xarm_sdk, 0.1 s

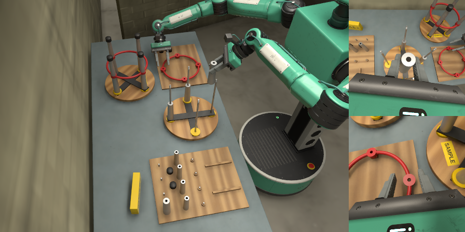R 698 -431 57, 8 70 -71, 99 -12 -1, 49. L 599 -12 362, 66 -26 -70, -37 -93 -1, 28. Base. Camera 1021 787 1172, -19 -59 -79, -95 30 0
right.set_servo_cartesian([698.3, -431.0, 57.2, -179.5, -45.0, 82.7])
right.set_gripper_position(379)
left.set_servo_cartesian([599.4, -12.2, 362.3, -179.5, -45.2, -22.0])
left.set_gripper_position(214)
base.move(0.0, 0.0, 0.0)

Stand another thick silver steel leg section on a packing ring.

right.set_servo_cartesian([698.4, -430.9, 57.1, -179.5, -44.9, 82.7])
left.set_servo_cartesian([588.7, -23.5, 356.0, -179.6, -45.1, -22.6])
left.set_gripper_position(0)
